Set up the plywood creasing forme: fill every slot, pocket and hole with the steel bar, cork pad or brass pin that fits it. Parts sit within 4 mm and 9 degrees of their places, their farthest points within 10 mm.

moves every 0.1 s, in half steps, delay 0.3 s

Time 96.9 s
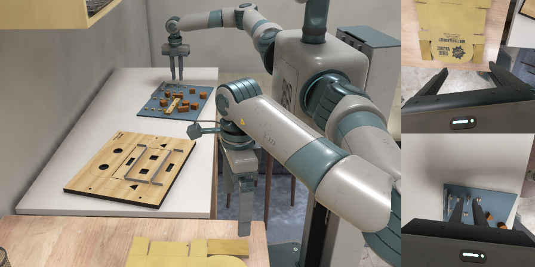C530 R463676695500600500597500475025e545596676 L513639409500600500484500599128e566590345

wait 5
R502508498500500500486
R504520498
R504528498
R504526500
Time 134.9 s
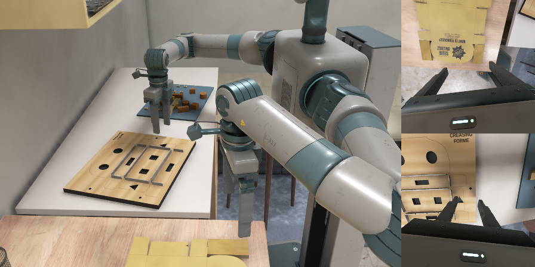C530 R457671567499600500552501585062e488615648 L513639409500600500484500599128e566590345

R513498617502542500500
R513498617502542500500
R511498617500544500500
R511500619500544500500
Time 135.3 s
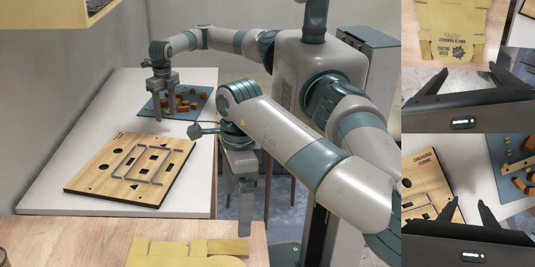C530 R459671588500600499573501568062e505610662 L513639409500600500484500599128e566590345

R511500619500544500500
R511498617502542500500
R513498617502542500500
R513498617502544500500
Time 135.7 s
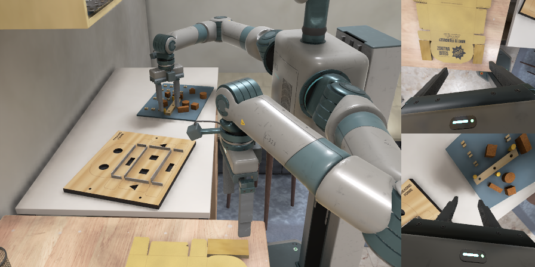C530 R460671609500600499589500546062e523604670 L513639409500600500484500599128e566590345

R513498617500544500500
R511500617500544500500
R510500609500540500500
R510504601502536500500e542488508
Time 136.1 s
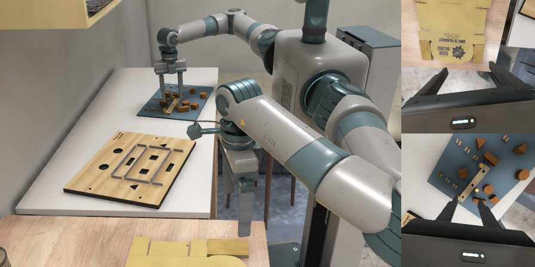C530 R462671630500600500598500520062e537598674 L513639409500600500484500599128e566590345

R509506587502532500500
R508510573502528500500
R509514557502522500500
R506516540502514502500
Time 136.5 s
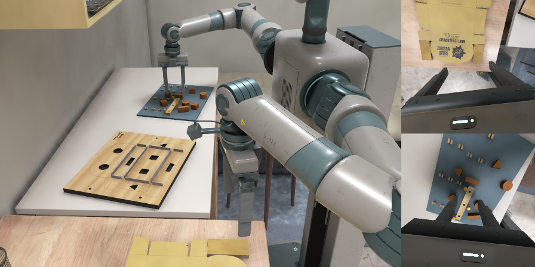C530 R464671650500600499600500496062e545595676 L513639409500600500484500599128e566590345

R505516524502508502500
R503514512500504500500
R502508504500502500500
hold
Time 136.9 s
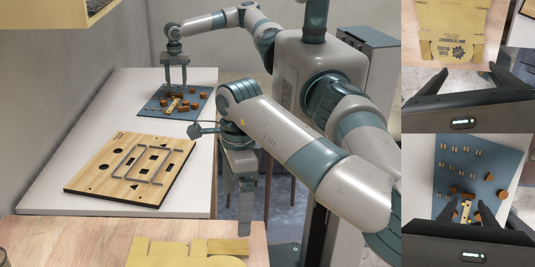C530 R465674660500600500599500483062e548594676 L513639409500600500484500599128e566590345

hold
hold
hold
hold
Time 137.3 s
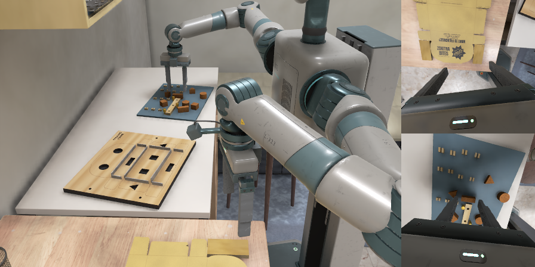C530 R465676661500600500598500482062e547594676 L513639409500600500484500599128e566590345

R502496496
hold
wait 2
R502508500500500500496
R502518500
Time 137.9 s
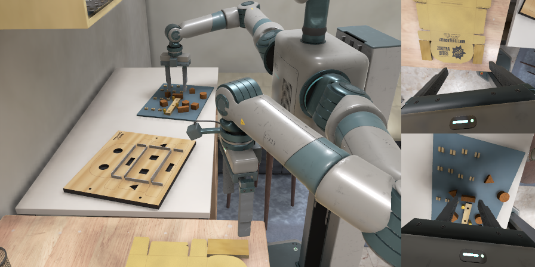C530 R465676660500600500598500482062e548594676 L513639409500600500484500599128e566590345

R502528500
R502528498
R502522498
R502514498
hold
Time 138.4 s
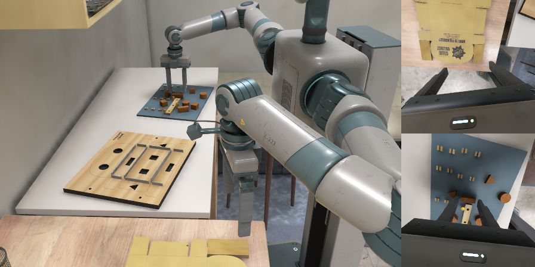C530 R465679660500600500598500482058e547595676 L513639409500600500484500599128e566590345

hold
hold
R502498500500500500460
R502498500500500500460
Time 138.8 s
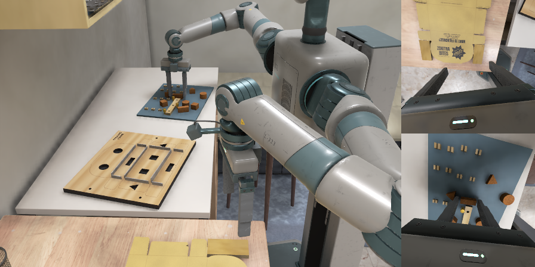C530 R465682660500600500598500482058e546595676 L513639409500600500484500599128e566590345

R502498500500500500460
R502498498500500500490
R502498498500500500490
R502498498500500500490
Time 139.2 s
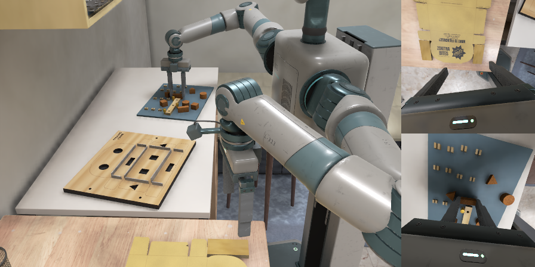C530 R465682660500600500598500482047e546595676 L513639409500600500484500599128e566590345

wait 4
R502484500
R502468500
R502446500
R502432492500498500500
R502434462500488500500
R502446424500478500500
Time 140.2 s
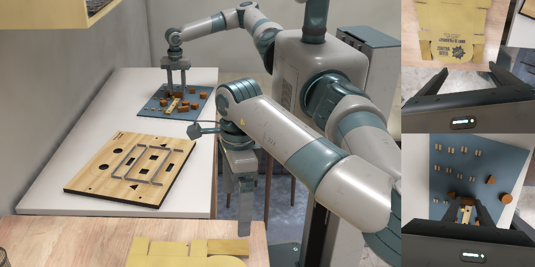C530 R465678660500600500598500482047e547594676 L513639409500600500484500599128e566590345

R502466392500470500500
R503482376500464500500
R503492368500462500500
R503496366500460500500
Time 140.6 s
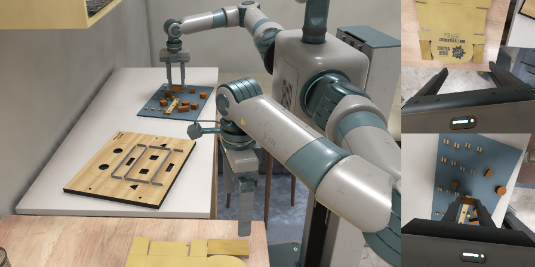C530 R465668649500600500600500493047e546594676 L513639409500600500484500599128e566590345

R505498366498462500500
R503498366498462500500
R503500368498462498500
R503498368498460500500e398534464
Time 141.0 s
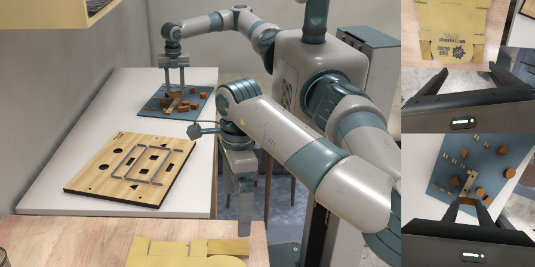C530 R465667626499600501599500517047e535599674 L513639409500600500484500599128e566590345

R503498368500460500500
R503498368500462500500
R503498368498462500500
R503500368498462500500
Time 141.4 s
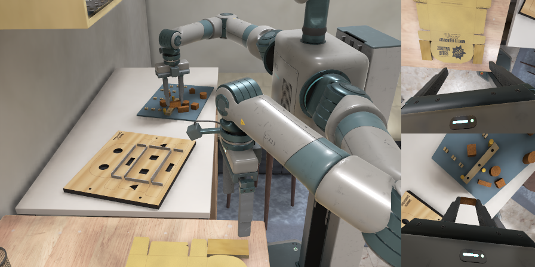C530 R466667602500600500592500540047e518605668 L513639409500600500484500599128e566590345

R503498368498460500500
R503498368500460500500e381526407
R503498368500462500500
R503498368500462500500
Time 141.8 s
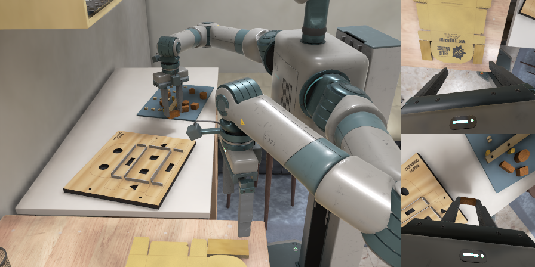C530 R466667578500600500579500561047e497612656 L513639409500600500484500599128e566590345

R503498368498462500500
R503498368498462500500e407494381
R503500368498462500500e415486377
R503500370500462500500e423488375
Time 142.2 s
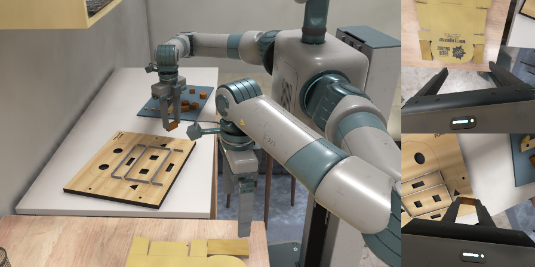C530 R466667554500600501562500578047e477616636 L513639409500600500484500599128e566590345

R503506378498464500500
R502512390498468502500
R503522410498474502500
R504532432498478500500
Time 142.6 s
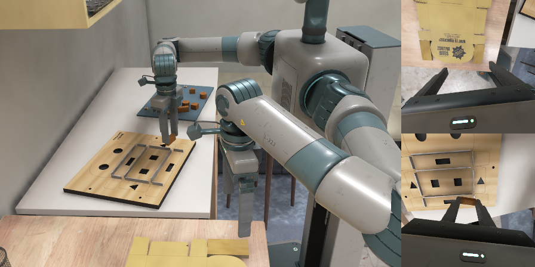C530 R466668531500600501542499591047e462614614 L513639409500600500484500599128e566589345

R502536458498486500500
R501536480
R502530494
R502522502
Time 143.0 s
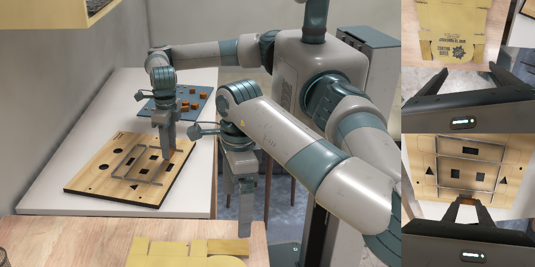C530 R466673517500600500529499596047e458618600 L513639409500600500484500599128e566589345

hold
hold
R502500502
hold
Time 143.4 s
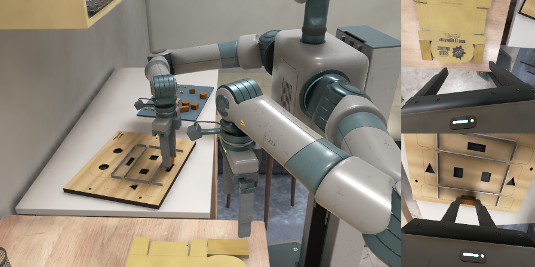C530 R466677516500600500528500596047e458621600 L513639409500600500484500599128e566589345

hold
hold
hold
R502498504
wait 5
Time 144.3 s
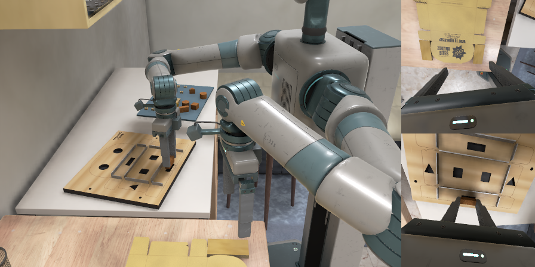C530 R466678516500600500528500596047e458621600 L513639409500600500484500599128e566589345

hold
R500502504
R500506504500498500500
R500510504
R502512502
R502514502
R502514502
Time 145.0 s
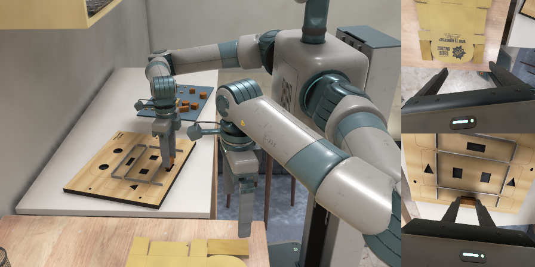C530 R466679516500600500528500596047e459622600 L513639409500600500484500599128e566589345

R502516502
R502516502
R502522502
R502524502
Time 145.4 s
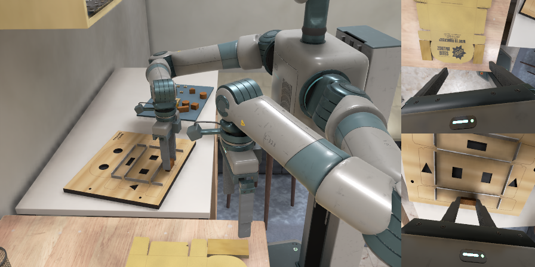C530 R466681516500600500527500596047e459623600 L513639409500600500484500599128e566589345

R502526502
R502528502
hold
hold
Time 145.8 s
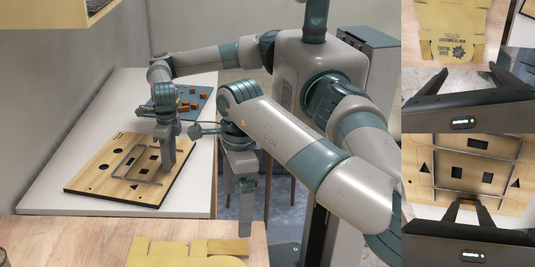C530 R466683516500600500527500596047e459625600 L513639409500600500484500599128e566589345

hold
hold
R502524504500500500500
hold
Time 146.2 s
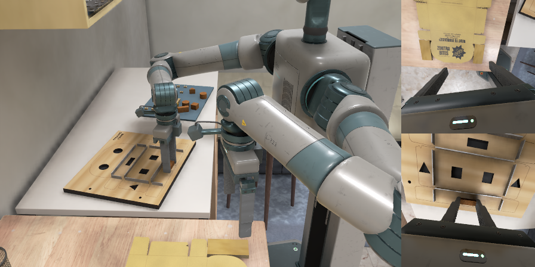C530 R466684516500600500527500596047e460625600 L513639409500600500484500599128e566589345

R502522504
R502512504
R502502504500500500510
R502500502500500500505
R504496504
R504484504500500500500
R504470504
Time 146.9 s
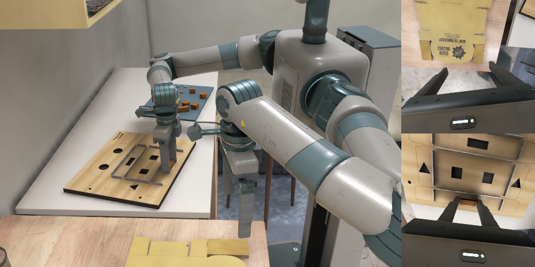C530 R466684516500600500528500596052e459625600 L513640408500600500484500599128e566590345

R499452510500502500500
R499442524500504500489
R493444558500510500500
R491456590500514500500
